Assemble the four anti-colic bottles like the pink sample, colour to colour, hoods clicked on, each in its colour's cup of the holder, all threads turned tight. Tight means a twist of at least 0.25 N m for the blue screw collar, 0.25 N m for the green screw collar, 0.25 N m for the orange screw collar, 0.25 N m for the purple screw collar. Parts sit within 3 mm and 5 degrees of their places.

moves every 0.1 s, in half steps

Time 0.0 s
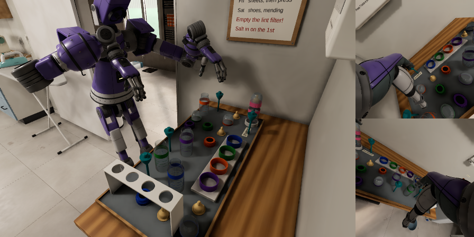C532 R454578425500600500572500431096t515488623i521606624m504606625r487607622e371554411 L537579468500600500428500569096t515512623i521394624m504394625r487393622e515576545

hold
B502498501
B506494503
B513489507
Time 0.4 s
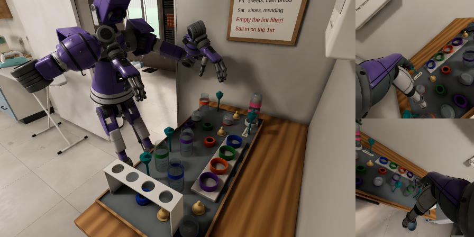C532 R454578424500600500573500432096t515488623i521606624m504606625r487607622e372554409 L537579468500600500427500569096t515512623i521394624m504394625r487393622e515576544

B520483511
B526477514
B531472516
B536469518
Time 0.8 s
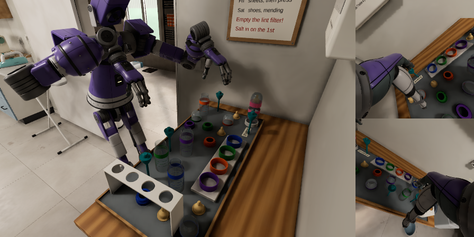C532 R460578411500600500576500435096t515488623i521606624m504606625r487607622e377554395 L541579458500600500424500565096t515512623i521394624m504394625r487393622e515576535

B539466521
B541464522
B542463522
B543463522
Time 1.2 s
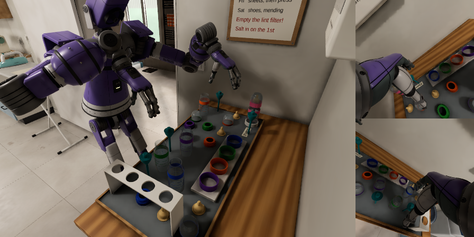C532 R470578392500600500580500439096t515488623i521606624m504606625r487607622e388554371 L547579444500600500420500561096t515512623i521394624m504394625r487393622e517576520

B540465521
B539467521
B535470519
B530474516
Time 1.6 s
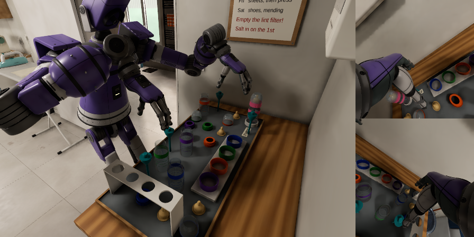C532 R480579375500600500583500444096t515488623i521606624m504606625r487607622e400554350 L555580431500600500417500556096t515512623i521394624m504394625r487393622e520576505

B525478513
B519483510
B512489507
B506495503
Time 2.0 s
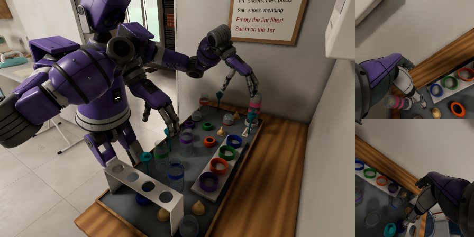C532 R485579367500600500584500446096t515488623i521606624m504606625r487607622e406554338 L558580426500600500416500554096t515512623i521394624m504394625r487393622e521576497

hold
hold
hold
hold
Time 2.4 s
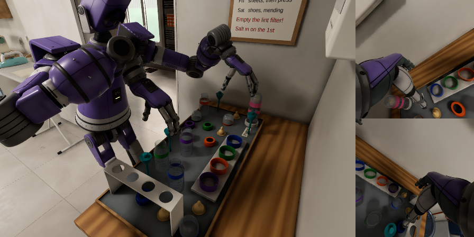C532 R485578368500600500584500446096t515488623i521606624m504606625r487607622e407554338 L558579426500600500416500554096t515512623i521394624m504394625r487393622e522576497

hold
hold
hold
R500506500 L500506500
R502522499501500502500e509528496 L502524499501500502500e500534487
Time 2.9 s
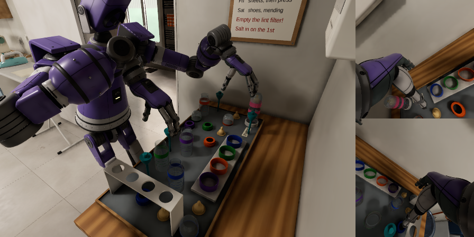C532 R485579368500600500584500446096t515488623i521606624m504606625r487607622e406555338 L558580426500600500416500554096t515512623i521394624m504394625r487393622e521576497

R502538499e518552491 L502540499e503562474
R502540499e522560490 L500544500e508570470
R500514500e516540492 Le508546474
R496494502498500496500e507514497 L498490501498500496500
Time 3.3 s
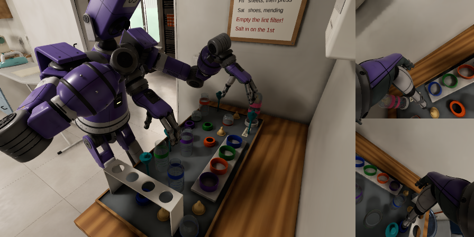C532 R485585368499600500584501446096t515488623i521606624m504606625r487607622e410565336 L558587426499600500416499554096t515512623i521394624m504394625r487393622e522588492

hold
R500498500
hold
L500502500
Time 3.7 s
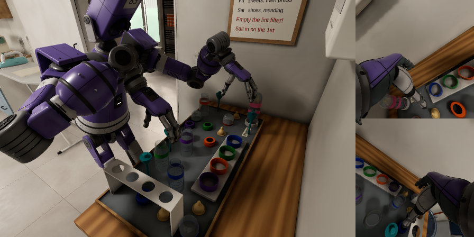C532 R485584368500600500584500446096t515488623i521606624m504606625r487607622e410565336 L558585426500600500416500554096t515512623i521394624m504394625r487393622e523589492

E504500
E523498
E551496
E575494
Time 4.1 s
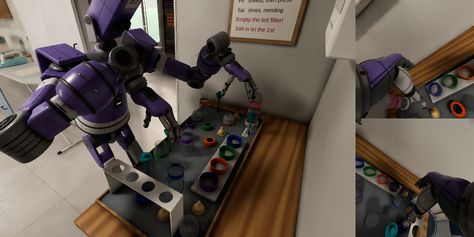C532 R485584368500600500584500446096t515488623i521606624m504606625r487607622e410565336 L558585426500600500416500554096t515512623i521394624m504394625r487393622e523588492

E580494
E562495
hold
hold
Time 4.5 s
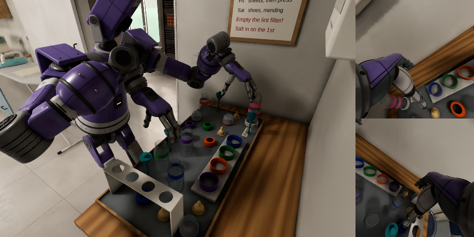C532 R485584368500600500584500446096t515488623i521606624m504606625r487607622e410565336 L558585426500600500416500554096t515512623i521394624m504394625r487393622e523588492

hold
hold
hold
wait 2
E489505
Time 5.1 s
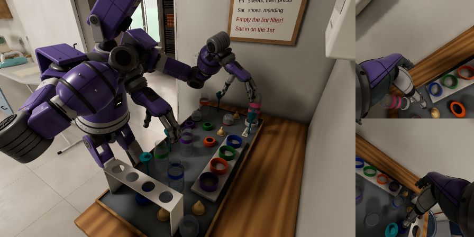C532 R485584368500600500584500446096t515488623i521606624m504606625r487607622e410565336 L558585426500600500416500554096t515512623i521394624m504394625r487393622e523588492

E464515
E430530
E396544
E371554
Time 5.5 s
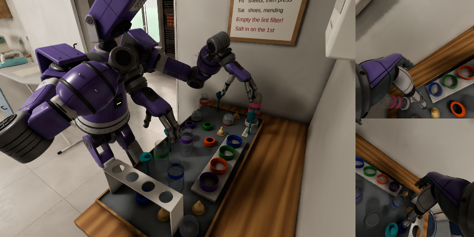C532 R485584368500600500584500446096t515488623i521606624m504606625r487607622e410565336 L558585426500600500416500554096t515512623i521394624m504394625r487393622e523588492

E361558
E365557
E384549
E417535
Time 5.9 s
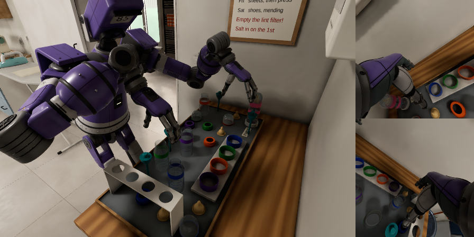C532 R485584368500600500584500446096t515488623i521606624m504606625r487607622e410565336 L558585426500600500416500554096t515512623i521394624m504394625r487393622e523588492

hold
hold
hold
hold
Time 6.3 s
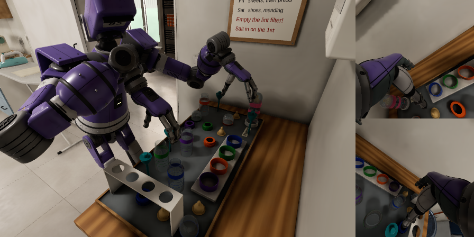C532 R485584368500600500584500446096t515488623i521606624m504606625r487607622e410565336 L558585426500600500416500554096t515512623i521394624m504394625r487393622e523588492

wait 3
E506495
E529477
E560453
E586433
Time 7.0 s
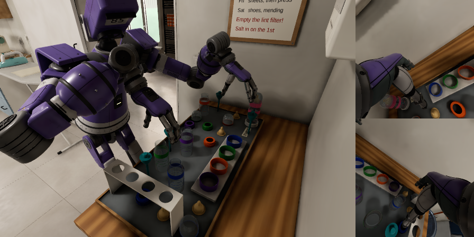C532 R485584368500600500584500446096t515488623i521606624m504606625r487607622e410565336 L558585426500600500416500554096t515512623i521394624m504394625r487393622e523588492

E593428
E576441
hold
hold
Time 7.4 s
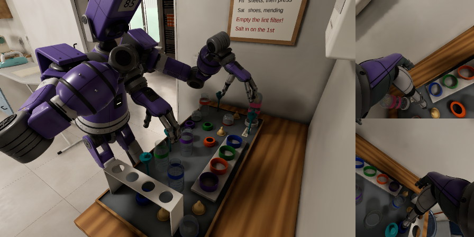C532 R485584368500600500584500446096t515488623i521606624m504606625r487607622e410565336 L558585426500600500416500554096t515512623i521394624m504394625r487393622e523588492

hold
hold
hold
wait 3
Ri501500500r500494501
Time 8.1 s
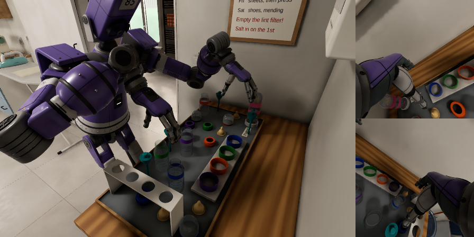C532 R485584368500600500584500446096t515488623i521606624m504606625r487607622e410565336 L558585426500600500416500554096t515512623i521394624m504394625r487393622e523588492

Ri502500500m501500500r500467498
Rm502500500r502438474
Ri502500500m502500500r502444453
Rr504468449
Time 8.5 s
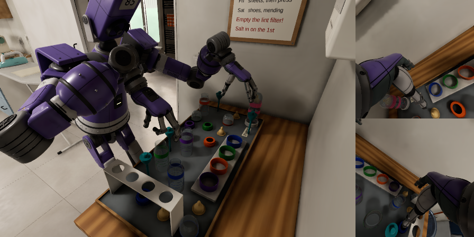C532 R485584368500600500584500446096t515488623i523605624m506606625r490543588e410565336 L558585426500600500416500554096t515512623i521394624m504394625r487393622e523588492

Rr502492471
hold
Rr500500495
R501500502
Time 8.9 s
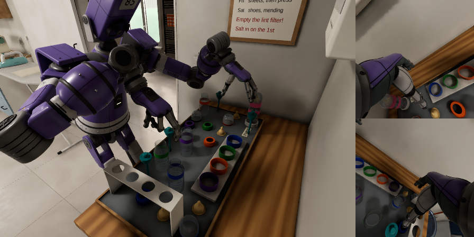C532 R485584368500600500584500446096t515488623i524605624m506606625r490540568e410565336 L558585426500600500416500554096t515512623i521394624m504394625r487393622e523588492

R502502506504500500500
R502508515512500500500
R505512523519500500500
R507516533527502497500e496504500
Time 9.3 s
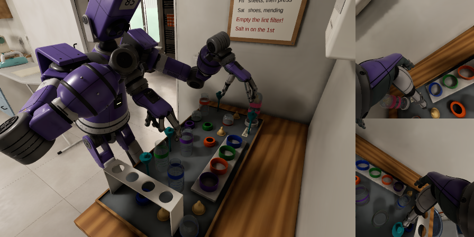C532 R486586372500600510584505447096t515488623i524605624m506606625r490540566e410566336 L558585426500600500416500554096t515512623i521394624m504394625r487393622e523588492

R509518547537504498500e493504500
R509518558547506499500e491510501 Le497504495
R509514570558510498500e492514503
R508510576567514500500e489516502
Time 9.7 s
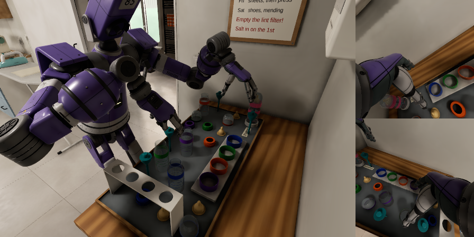C532 R488589386503590543581523447096t515488623i524605624m506606625r490540566e409568336 L558586426500600500416500554096t515512623i521394624m504394625r487393622e522589491

R508500583577518505500e489518502
R508488587586522509500e488520503
R511474583595528515500e485520502
R512460575605534523500e483522504
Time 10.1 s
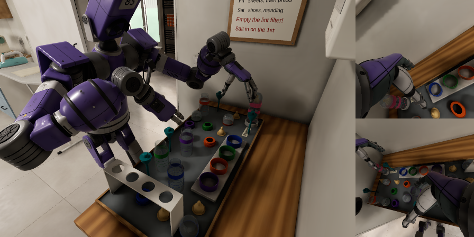C532 R490584405509548587569560460096t515488623i524605624m506606625r490540566e407572337 L558586426500600500416500554096t515512623i521394624m504394625r487393622e522589491

R519444559609538530500e483524504
R529430541616544537500e482524505
R539426516626548548500e480526506
R549428483632550554500e478526507
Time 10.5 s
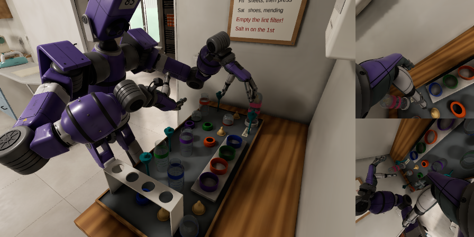C532 R497567412537474590540591510096t515488623i524605624m506606625r490540566e404576338 L558585426500600500416500554096t515512623i521394624m504394625r487393622e522589491

R559442448634552561500e478526507
R566456418641554569500e478524507
R568478395646552573500e483520506
R567500389648546572500e490514504
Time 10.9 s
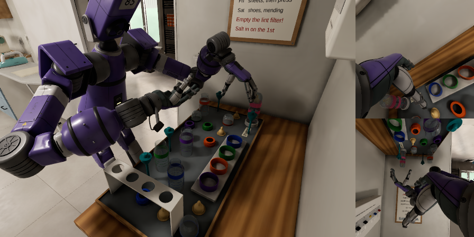C532 R513558392582446519518555582096t515488623i524605624m506606625r490540566e399581339 L558585426500600500416500554096t515512623i521394624m504394625r487393622e522589491

R561518395651540572500
R551528413646534568500
R542536428642532566500
R535538440634534561500e523474492
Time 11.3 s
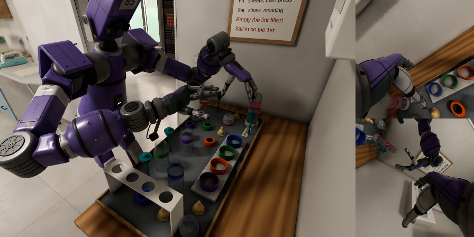C532 R523567372594505465535470589096t515488623i524605624m506606625r490540566e401581339 L558585426500600500416500554096t515512623i521394624m504394625r487393622e522589491

R527532442622538557500e529456489
R516512443602544549500e527442487
R505498440585548541500e522432486
R491490444572548535500e517428489
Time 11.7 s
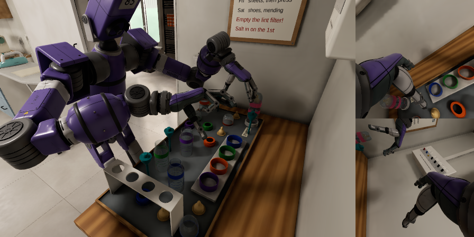C532 R525572360571559462571440538096t515488623i524605624m506606625r490540566e407570336 L558585426500600500416500554096t515512623i521394624m504394625r487393622e522589491

R478488447564550533500e511428491
R466486455558550532500e510428496
R457490463552550529500e503434498
R450488466548552526500e501434502
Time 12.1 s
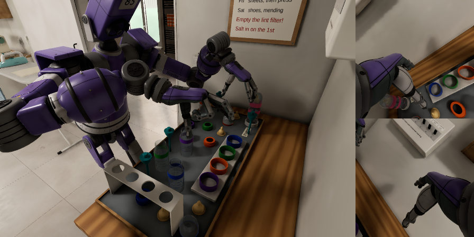C532 R517571351543586472587452486096t515488623i524605624m506606625r490540566e408556335 L558586426500600500416500554096t515512623i521394624m504394625r487393622e522589491

R443492470543552527500e497442502
R438486473538552526500e493442504
R433488476534550523500e492450505
R435486480527548521500e489458505
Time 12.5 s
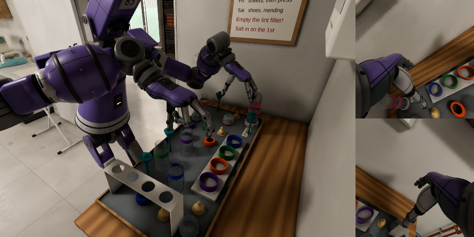C532 R503569346519597485580476445096t515488623i524605624m506606625r490540566e406544336 L558586426500600500416500554096t515512623i521394624m504394625r487393622e522589491

R435488484525544520500e490460506
R441484490518540517500e490462506
R446486494515534516500e494472506
R456486497513528513500e496476505
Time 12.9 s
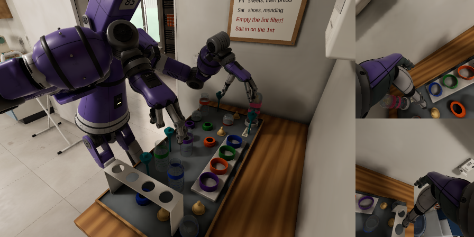C532 R490566345505600496563493423096t515488623i524605624m506606625r490540566e404537337 L558585426500600500416500554096t515512623i521394624m504394625r487393622e522589491

R463488498511524510500e495480503
R472492497507518507500e497486502
R480492498503512505500e498490501
Re500494500
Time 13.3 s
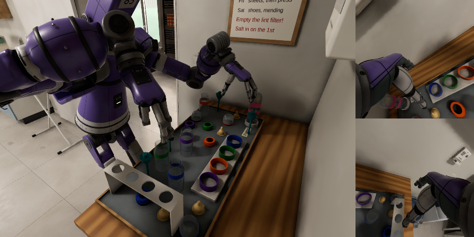C532 R484564344500600500553500415096t515488623i524605624m506606625r490540566e402534338 L558585426500600500416500554096t515512623i521394624m504394625r487393622e522588491

hold
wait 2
R500500500
Li501500500r500507501
Li502500500m501500500r500533498
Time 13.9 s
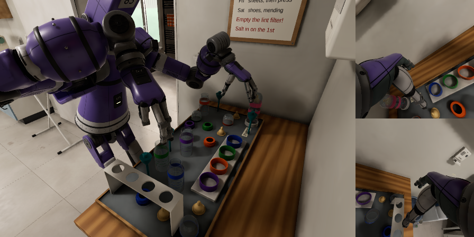C532 R484564344500600500554500416096t515488623i524605624m506606625r490540566e403534338 L558585426500600500416500554096t515512623i522395624m504394625r487397622e522589491

Lm502500500r502562474
Li502500500r502556453
Lr504532450
Lr502508471
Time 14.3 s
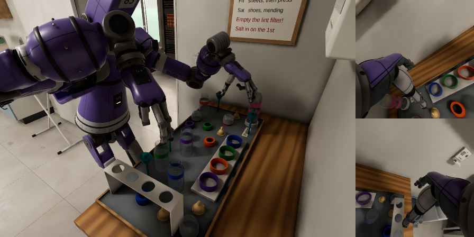C532 R484564344500600500554500416096t515488623i524605624m506606625r490540566e403534338 L558585426500600500416500554096t515512623i524395624m506394625r490460574e522588491

hold
Lr500500495
L492504498t500495501i500508501m500505500
L473508491500502500500t500490501i500514501m500511500e504504507
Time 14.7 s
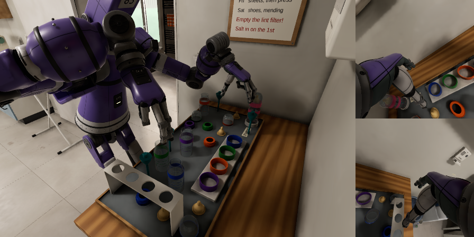C532 R484564344500600500554500416096t515488623i524605624m506606625r490540566e403534338 L557586426500600500416500554096t515510624i524399625m506396625r490460567e522589491

L449516483500506500500t500489501i500514501m500512500e506500517
L421524477500510500500t500487500i500511500m500512500e507492526
R500496500500500500500 L403526471500514500500t500488500i500504500m500512500e507482529
L387536468500518500500t500494500i500504500m500505500e511476524
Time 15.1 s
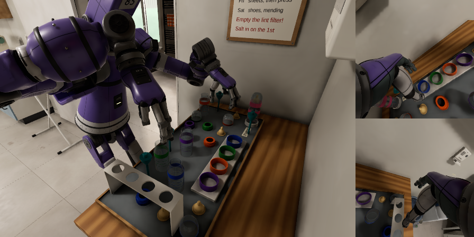C532 R484564344500600500554500416096t515488623i524605624m506606625r490540566e403535338 L540591421501600500420501560067t515494624i524412626m506412625r490460566e523587496

Re498494501 L382540464499520503500t500495500i500504500m500505500e512474511
R500500500 L376544463499520503500t500487500i500506500m500505500r500500499e506486491
L385544464499518503500t500498500i500501500m500502500e501496476
L395552470499516503500t500489499i500506499m500506499e493514467
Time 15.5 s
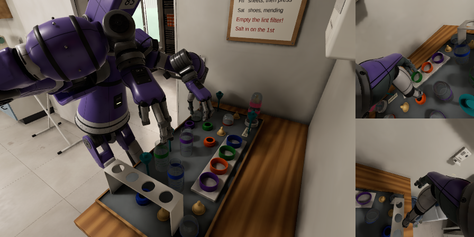C532 R484564344500600500554500416096t515488623i524605624m506606625r490540566e403534338 L515600413500600500429500570055t515487624i524416626m506416625r490460566e524584495

L418554476501512502500t500505500i500499500m501499500
L450550485500508500500
L477536493
L492520498m500499500r500500501
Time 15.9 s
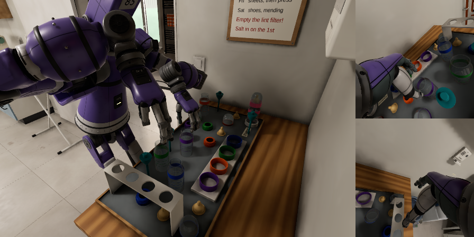C532 R484564344500600500554500416096t515488623i524605624m506606625r490540566e403534338 L506609411500600500432500574059t515490624i524416626m507416625r490460566e522590491

hold
L502500499
hold
hold
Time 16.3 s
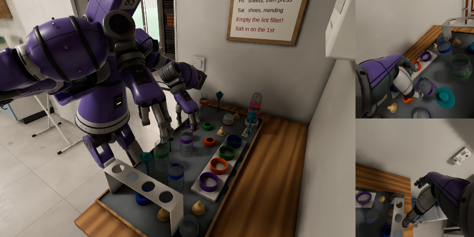C532 R484564344500600500554500416096t515488623i524605624m506606625r490540566e403534338 L506610411500600500432500574060t515491624i524416626m507416625r490460566e522590491

L500514500
L500526500t500497500i500502500m500503500
L500530500t500495500i500504500m500505500
L501524502500502500500t500492500i500507500m500507500
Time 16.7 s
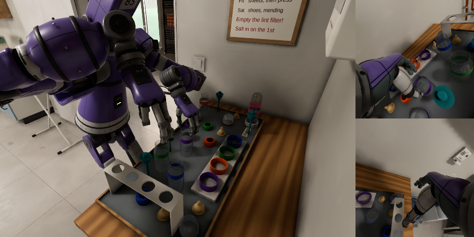C532 R484564344500600500554500416096t515488623i524605624m506606625r490540566e403534338 L506614410500600500432500574054t515488624i524419626m507419625r490460566e521592492

L500514500t500488500i500511500m500511500
L500506500t500499500i500501500m500501500
Lt500494499i500503499m500504499r500500498
Lt500499500i500503500m500502500r500500499
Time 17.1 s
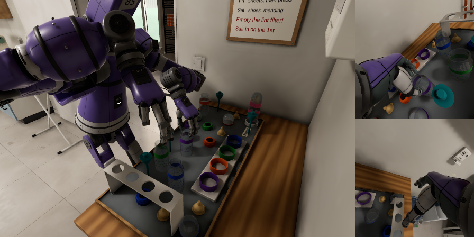C532 R484564344500600500554500416096t515488623i524605624m506606625r490540566e403534338 L506615411500600500433500574042t515481624i524424625m507424625r490460566e520593493

Lt500491499i499507499m500506499r500500498
Lt501486498i499509499m500508499r500500497
Lt501483497m500508498
L500496500t502482496i499509499m499509498r500500497
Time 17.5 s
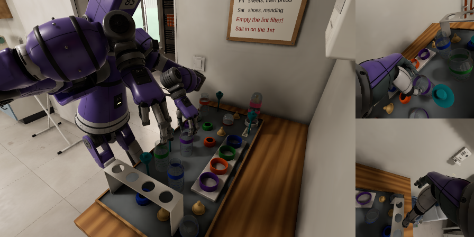C532 R484564344500600500554500416096t515488623i524605624m506606625r490540566e403534338 L506615411500600500433500574038t515480624i524427625m507427625r490460563e520593493

L501480497r500500497
L505462490i499510498
L514450463t501483496r500500497
L528450432
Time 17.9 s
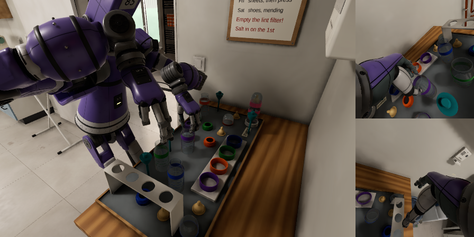C532 R484564345500600500554500416096t515488623i524605624m506606625r490540566e403534338 L508608406500600500433500574037t515480624i524427626m506427625r490460559e522590489

L538454404r500499497
L546462390e499458413
L547472384
L548478382r500499499
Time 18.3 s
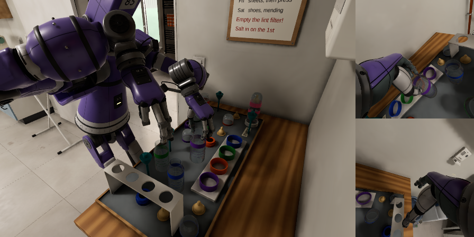C532 R484564344500600500554500416096t515488623i524605624m506606625r490540566e403534338 L517601383499600501433499574037t515480624i524428625m506427625r490459557e521582471

L543490389
L538502404
L528518432t500482496r499498499
L517528463
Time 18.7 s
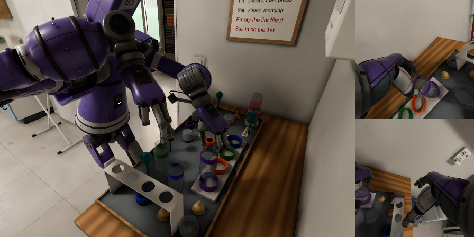C532 R484564344500600500554500416096t515488623i524605624m506606625r490540566e403534338 L524602366500600501433499574037t515480624i524428625m506427625r490457556e516577456

L507524486
hold
L500502500
hold
hold
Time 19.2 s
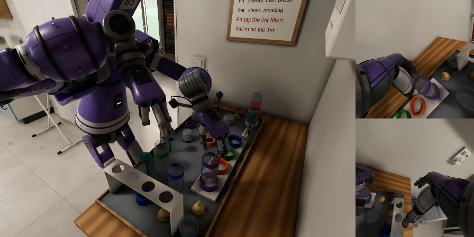C532 R484564344500600500554500416096t515488623i524605624m506606625r490540566e403534338 L524604365500600500433500574037t514480624i524428625m506427625r489456555e515578455

L501504502497500499500
L499510503496500498500
L498518501
L500524500t502483496m501509497
